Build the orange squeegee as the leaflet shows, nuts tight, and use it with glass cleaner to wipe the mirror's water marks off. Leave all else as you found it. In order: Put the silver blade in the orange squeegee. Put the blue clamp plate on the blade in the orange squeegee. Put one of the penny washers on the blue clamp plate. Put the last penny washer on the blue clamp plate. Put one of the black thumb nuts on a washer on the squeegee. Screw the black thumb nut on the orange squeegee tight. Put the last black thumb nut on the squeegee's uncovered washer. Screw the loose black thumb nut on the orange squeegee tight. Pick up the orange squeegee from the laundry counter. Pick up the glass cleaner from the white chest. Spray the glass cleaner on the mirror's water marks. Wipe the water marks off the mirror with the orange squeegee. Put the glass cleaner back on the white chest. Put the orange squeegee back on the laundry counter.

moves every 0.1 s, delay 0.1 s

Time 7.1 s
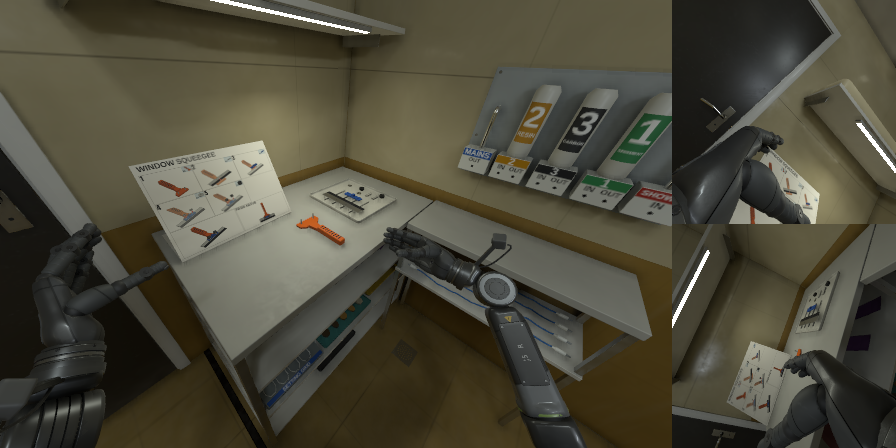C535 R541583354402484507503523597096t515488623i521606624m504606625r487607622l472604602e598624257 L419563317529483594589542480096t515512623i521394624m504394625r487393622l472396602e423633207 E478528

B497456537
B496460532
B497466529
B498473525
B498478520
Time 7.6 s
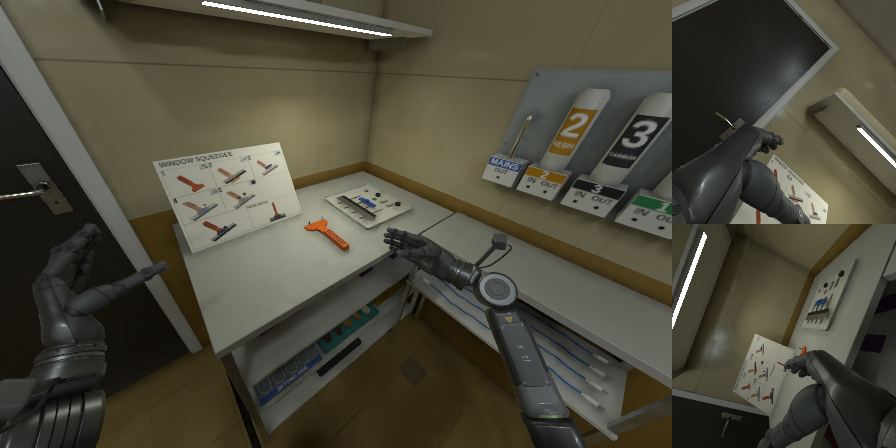C535 R539583355402482507503522597096t515488623i521606624m504606625r487607622l472604602e593624259 L417561317530483594588543480096t515512623i521394624m504394625r487393622l472396602e418633209 E478528

B498483516
B499487511
B499492506
hold
hold
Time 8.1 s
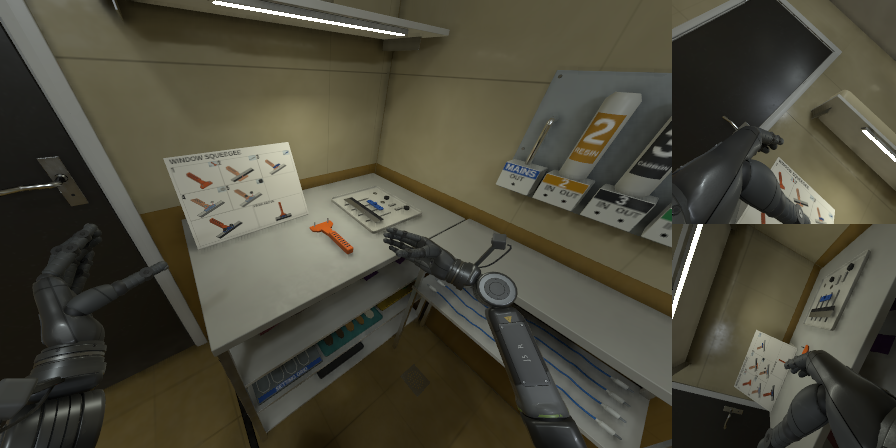C535 R539583355402482507503523597096t515488623i521606624m504606625r487607622l472604602e594624258 L418562317530483594588543480096t515512623i521394624m504394625r487393622l472396602e419633209 E478528

hold
hold
hold
hold
hold
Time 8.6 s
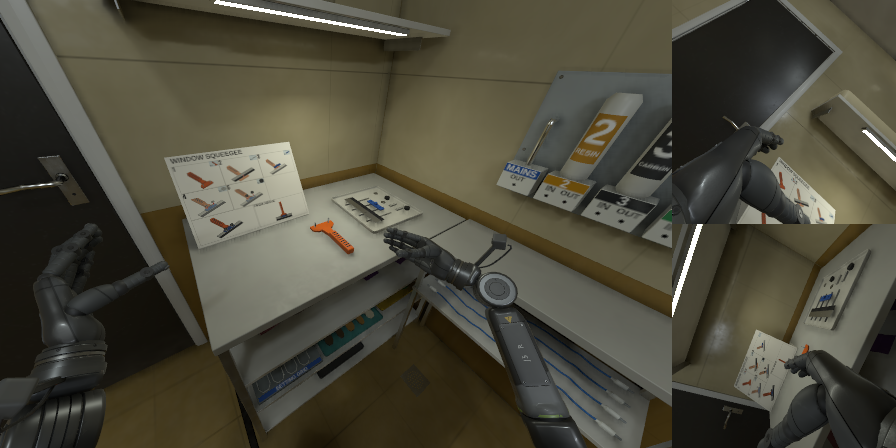C535 R540583355402483507503522597096t515488623i521606624m504606625r487607622l472604602e595624259 L418562317530483594588543480096t515512623i521394624m504394625r487393622l472396602e420633209 E478528

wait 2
L500500501499500501500
L500501504496500504500
L501502507493501509500e477490502
L501503509489501513500e469486503
L500506511486501516500e462480503
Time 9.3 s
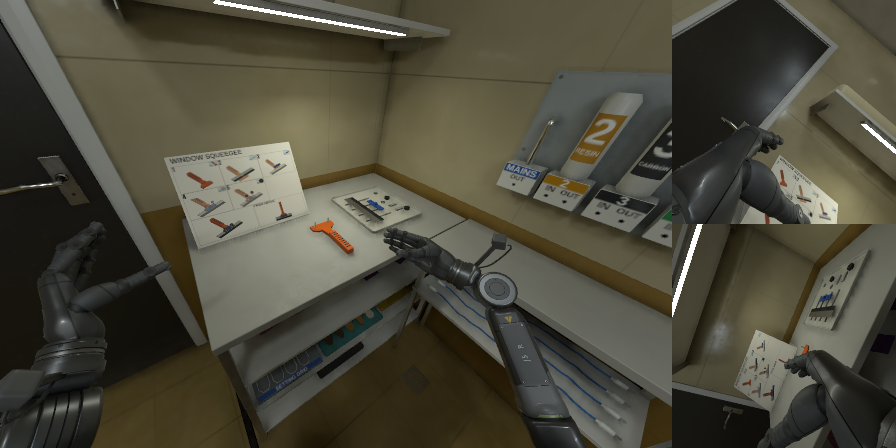C535 R540583355402483507503523597096t515488623i521606624m504606625r487607622l472604602e595624259 L419562319531490595585547477096t515512623i521394624m504394625r487393622l472396602e415631210 E478528

L498510511483501520500e455473502
L494514510480500524500e451466500
L488518507477499527500e450460497
L482521502475499528500e452455494
L477523496474499528500e457453491
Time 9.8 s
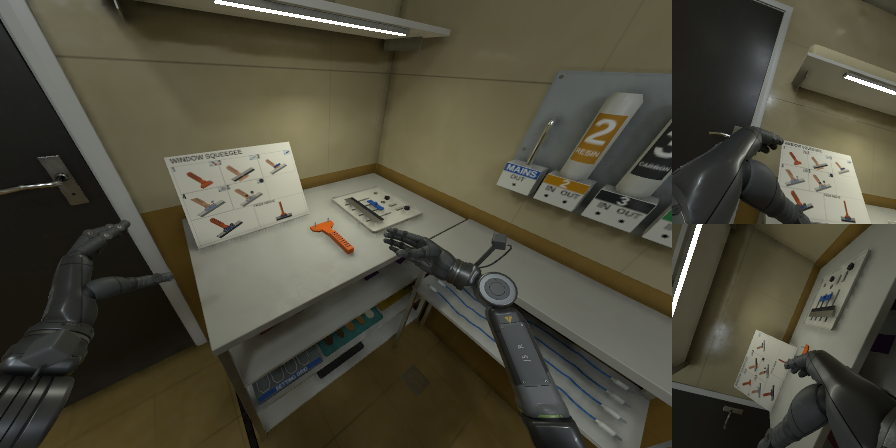C535 R540583355402483507503522597096t515488623i521606624m504606625r487607622l472604602e595624258 L416572324525537590560567456096t515512623i521394624m504394625r487393622l472396602e388611210 E478528

L472522490474499528500e462452488
L469519485475498526500e469453486
L468516481476498523500e475456485
L470513480479499519500
L475510482483499515500
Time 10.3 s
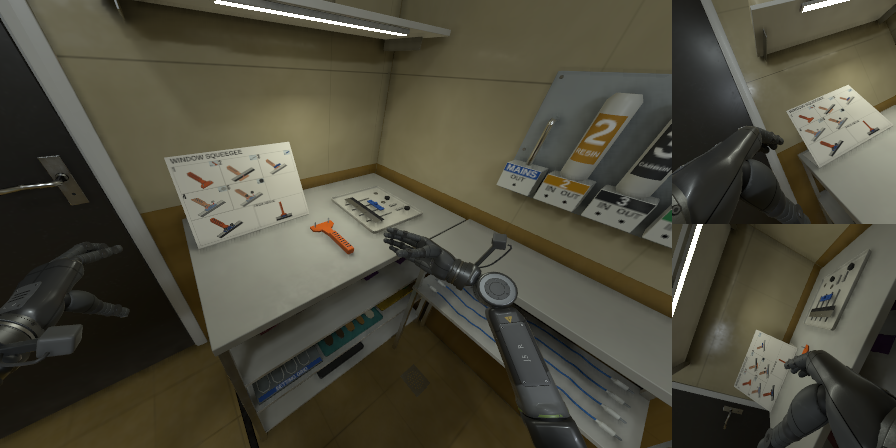C535 R540583355402483507503522597096t515488623i521606624m504606625r487607622l472604602e595624259 L400584317496577564531561428096t515512623i521394624m504394625r487393622l472396602e373589202 E478528

L481505486488499510500
L490502491492499506500
L496501496
hold
hold
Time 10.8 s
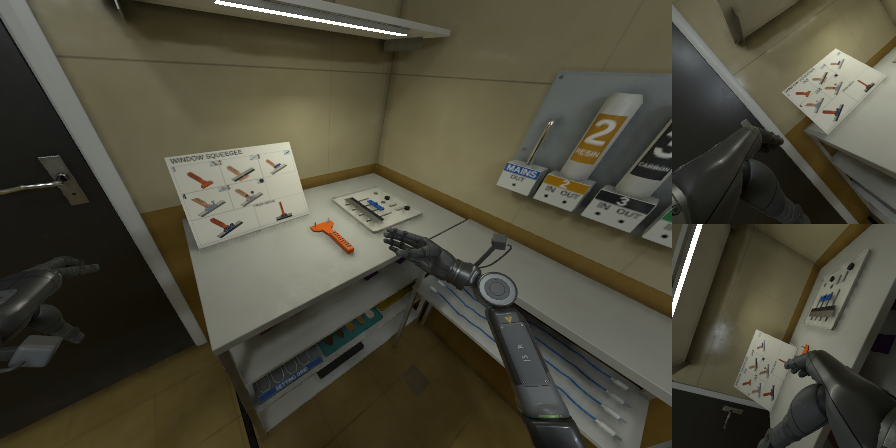C535 R540583355402483507503523597096t515488623i521606624m504606625r487607622l472604602e595624259 L392587311485585550524553419096t515512623i521394624m504394625r487393622l472396602e371583200 E478528

hold
hold
hold
L500498500
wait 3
R500499500
R499496500499500502500
R497490500498499506500e501499503
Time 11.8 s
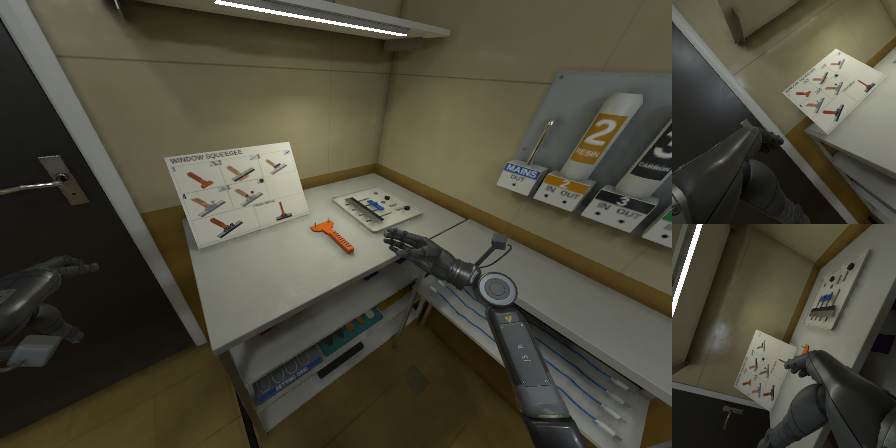C535 R540583355402483507503522597096t515488623i521606624m504606625r487607622l472604602e595624259 L392586311485585551525553419096t515512623i521394624m504394625r487393622l472396602e371583200 E478528

R494483501497498510500e501498505
R493476501495497515500e502497508
R492470501493496519500e502496509
R491466501491494523500e503495511
R491461501489493526500e503494513
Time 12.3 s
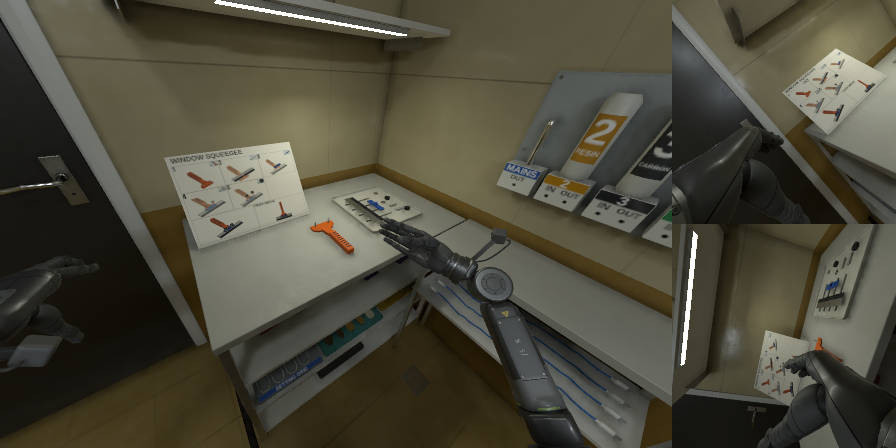C535 R537573355407463505494529595096t515488623i521606624m504606625r487607622l472604602e596623262 L392586311485585551525553419096t515512623i521394624m504394625r487393622l472396602e371583200 E478528

R492459500485491529500e503494515
R493457501482488532500e504492516
R495457502479486535500e504491518
R497460504477484536500e504489518
R497465506474481537500e505488518
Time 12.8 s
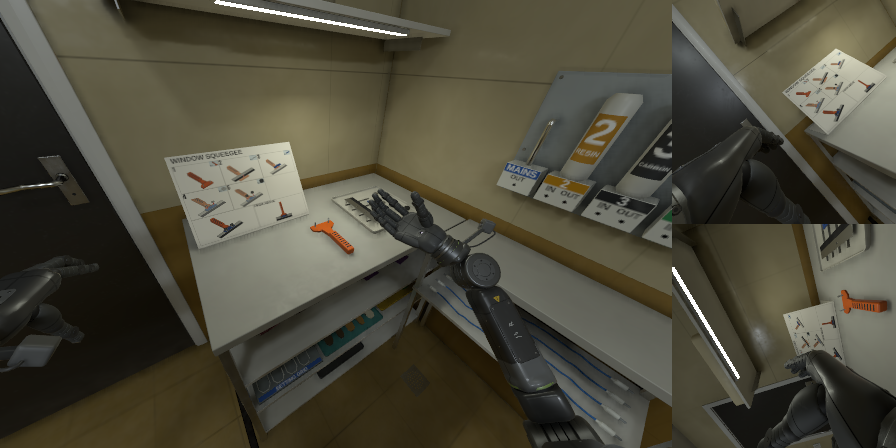C535 R534550356439422508457541580096t515488623i521606624m504606625r487607622l472604602e598619270 L392586311485585551525553419096t515512623i521394624m504394625r487393622l472396602e371583200 E478528

R497469509470479538500
R497476511467477538500
R495483513465476538500
R492491515462475539500
R490499516460475538500
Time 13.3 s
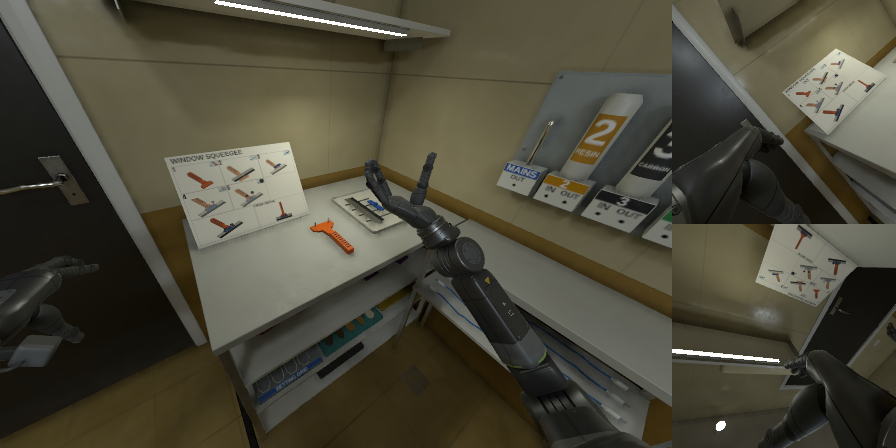C535 R535535363491410543409526533096t515488623i521606624m504606625r487607622l472604602e601612280 L392587311485585551525553419096t515512623i521394624m504394625r487393622l472396602e371583200 E478528

R487507515459476536500e507481516
R484515514457478535500e508479516
R483521511457480534500e508479515
R482527508456483533500e507480513
R482532504456486530500e507480511
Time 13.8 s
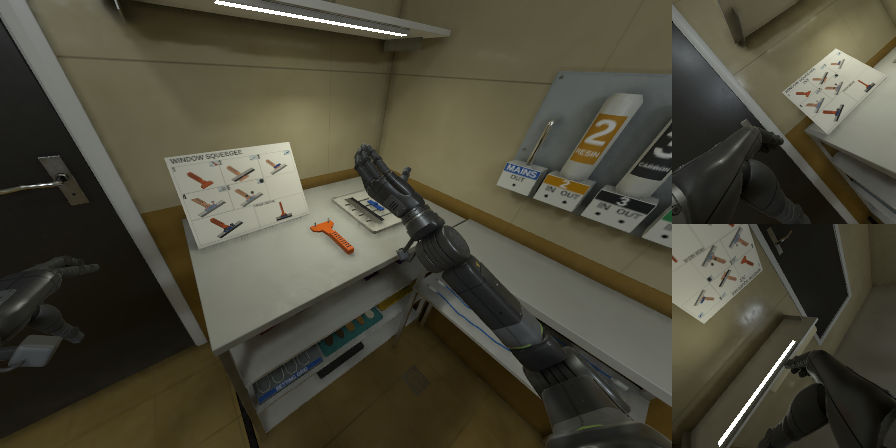C535 R528542373506465594405469494096t515488623i521606624m504606625r487607622l472604602e604602288 L392587311485585551525553419096t515512623i521394624m504394625r487393622l472396602e371583200 E478528

R483534499457489528500e507480510
R486536495458493526500e507481509
R489536492460497524500e507482507
R492535490463500521500e506483506
R495533488466502518500e506484505
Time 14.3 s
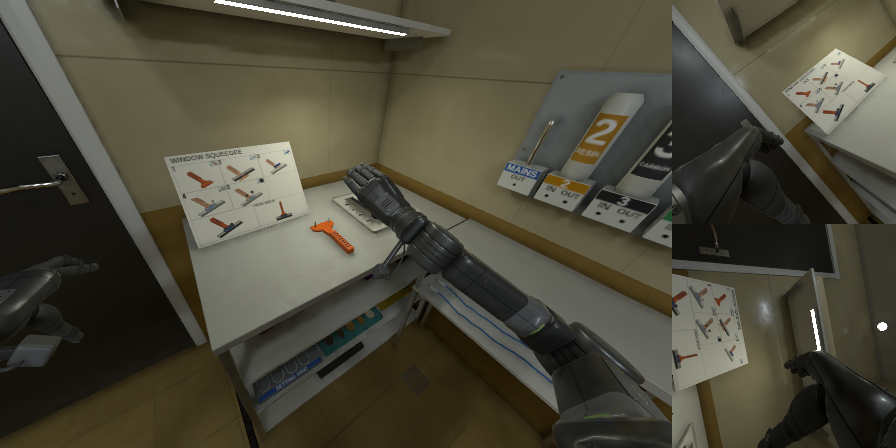C535 R519566372487544589434429526096t515488623i521606624m504606625r487607622l472604602e607591293 L392586311485585551525553419096t515512623i521394624m504394625r487393622l472396602e371583200 E478528

R497530487468504515500e505485505
R499526487472505512500e504487503
R501523487476506510500e504489502
R502520488480506508500e504491501
R502515490485505506500e503493501
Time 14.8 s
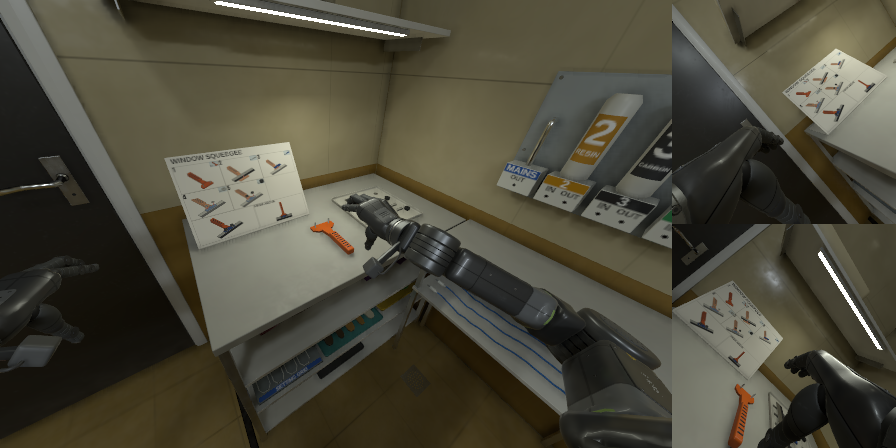C535 R517581365479576561453437562096t515488623i521606624m504606625r487607622l472604602e609586295 L392587311485585551525553419096t515512623i521394624m504394625r487393622l472396602e371583200 E478528

R502510492489504504500e502495501
R502507495493503503500e502497500
R501502497496501501500
R500500499499500500500
hold
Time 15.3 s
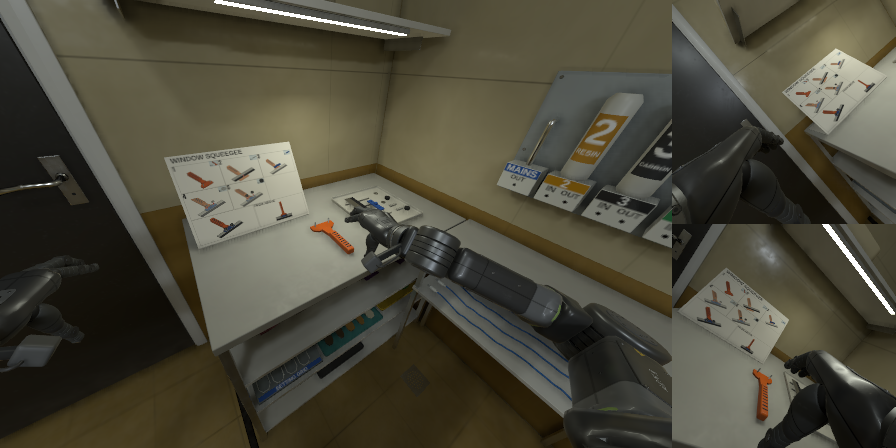C535 R518587361476585547462447576096t515488623i521606624m504606625r487607622l472604602e610583295 L392586311485585551525553419096t515512623i521394624m504394625r487393622l472396602e371583200 E478528

hold
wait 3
R500498498
hold
R501498499
hold
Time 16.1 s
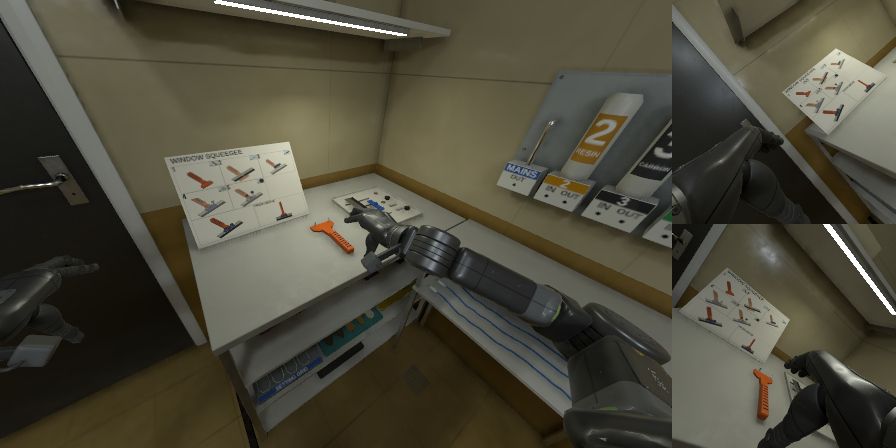C535 R518587361476585547462447576096t515488623i521606624m504606625r487607622l472604602e610583295 L392587311485585551525553419096t515512623i521394624m504394625r487393622l472396602e371583200 E478528

hold
hold
B503495504
B508487510
R501500501 B514477517
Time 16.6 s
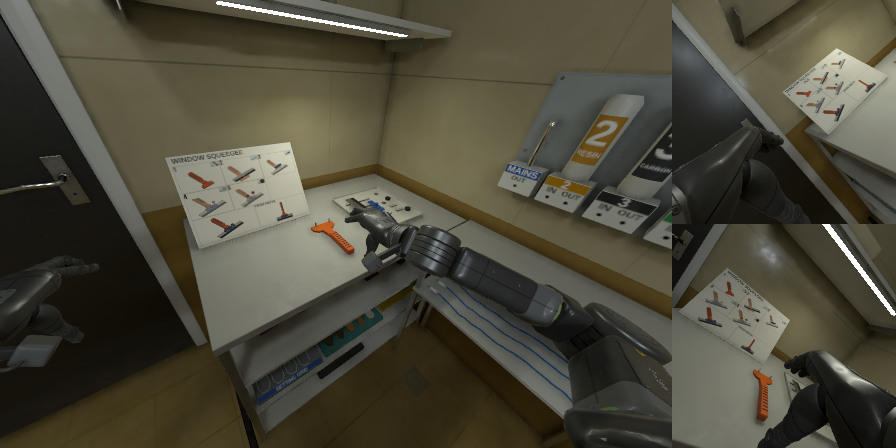C534 R518586361477585548462447576096t515488623i521606624m504606625r487607622l472604602e611583295 L393587312485585551525553419096t515512623i521394624m504394625r487393622l472396602e371583201 E478528

B519468523
B524460530
L502499502 B529454535
B532446536
B535441539
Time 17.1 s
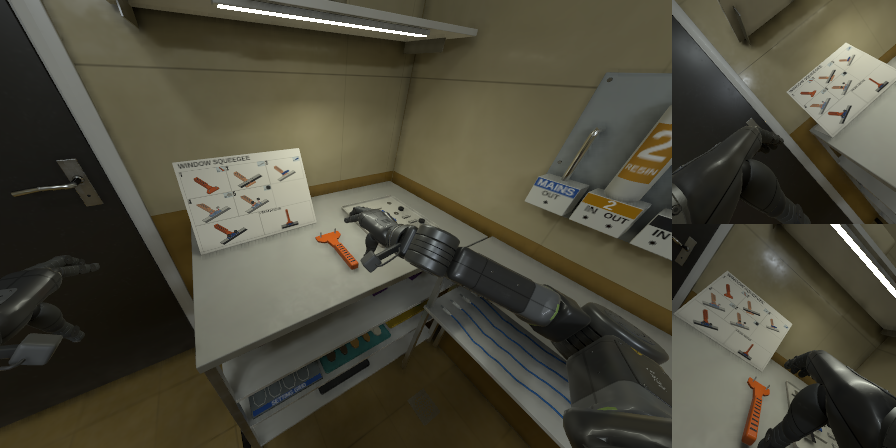C534 R516586363476584548462446575096t515488623i521606624m504606625r487607622l472604602e604584295 L391585313484584551524554419096t515512623i521394624m504394625r487393622l472396602e364584202 E478528

B539438547
B540441547
B536447546
B533449541
B530450537
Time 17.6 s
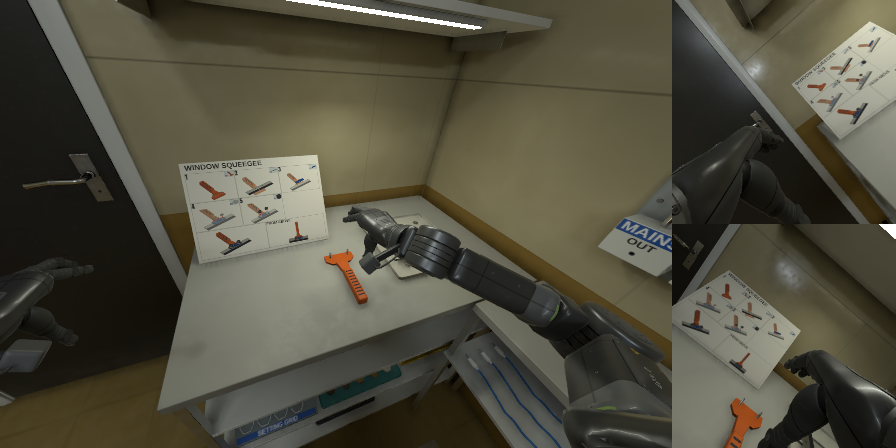C534 R518585360477585548461447575096t515488623i521606624m504606625r487607622l472604602e610584293 L392586311485585551525553419096t515512623i521394624m504394625r487393622l472396602e370581198 E478528

B528454534
B524462529
B519470523
B513479517
B507488510
